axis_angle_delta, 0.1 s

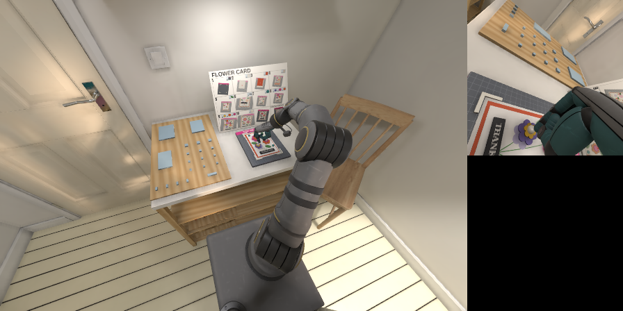R 482 -150 51, 1 0 -100, 52 85 1, 0, tips 18 37 67, 15 40 104, 5 37 62. Base. Head -18 50. Camera 13 134 578, 61 -20 -77, -31 -95 0

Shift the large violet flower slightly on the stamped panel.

position: 0.3 0.5 0.3; rotation: -0.03 0.05 1.00 12.0; thumb: 0.0 -0.1 0.1; index: 0.0 0.0 0.0; middle: 0.0 0.0 0.0
base: 0.0 0.0 0.0
head: 0.1 0.0
